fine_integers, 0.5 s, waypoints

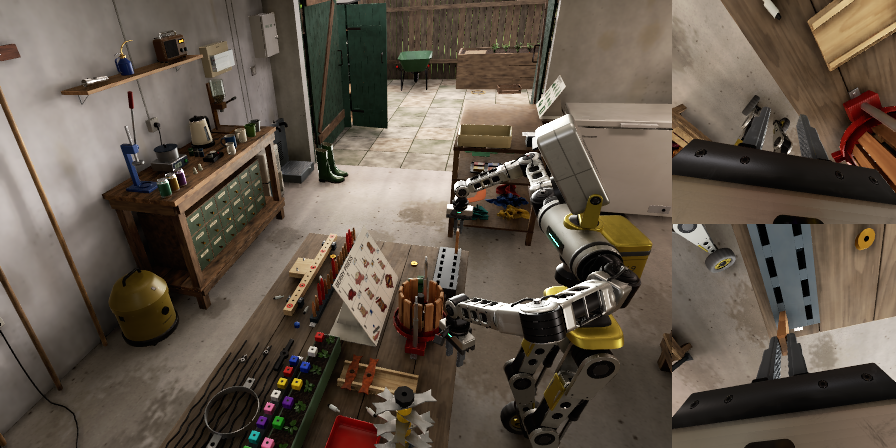R 262 -568 917, 0 0 -100, 96 -28 0, 11. L 421 169 914, -1 0 -100, 46 -89 0, 38. Base. Camera 676 1101 1966, 7 -86 -51, -100 -4 -7
26162,-56759,91694,-25136,-18815,-58,1077,42145,16915,91436,30502,7509,-107,3830,0,0,0

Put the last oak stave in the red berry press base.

26610,-53752,98223,-25959,-17708,-98,0,42144,16901,91451,30510,7511,-97,3830,0,1,0
